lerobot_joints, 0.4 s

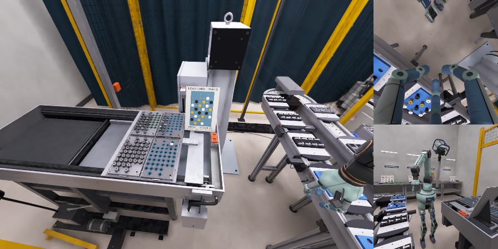R joints 46 8 124 7 44 -63, 259 -264 96, 0 1 -100, 98 21 0, 30, tips 0 -23 146, 20 11 146, -20 11 146. Torso joints 302. Base. Camera 54 212 626, 75 1 -66, 2 -100 0
{"j1.pos": 45.8, "j2.pos": 8.1, "j3.pos": 124.3, "j4.pos": 6.8, "j5.pos": 44.0, "j6.pos": -62.7, "grip.pos": 21, "thumb_x.pos": 0.0, "thumb_y.pos": -23.0, "thumb_z.pos": 146.4, "index_x.pos": 19.8, "index_y.pos": 11.3, "index_z.pos": 146.1, "middle_x.pos": -19.8, "middle_y.pos": 11.4, "middle_z.pos": 146.1, "t1.pos": 301.9, "forward.pos": 0.0, "left.pos": 0.0, "turn_left.pos": 0.0}

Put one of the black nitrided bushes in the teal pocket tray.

{"j1.pos": 59.9, "j2.pos": 13.8, "j3.pos": 118.0, "j4.pos": 7.1, "j5.pos": 45.5, "j6.pos": -71.0, "grip.pos": 21, "thumb_x.pos": 0.0, "thumb_y.pos": -23.5, "thumb_z.pos": 146.4, "index_x.pos": 20.4, "index_y.pos": 11.5, "index_z.pos": 146.1, "middle_x.pos": -20.4, "middle_y.pos": 11.5, "middle_z.pos": 146.1, "t1.pos": 301.9, "forward.pos": 0.1, "left.pos": -0.1, "turn_left.pos": 0.0}
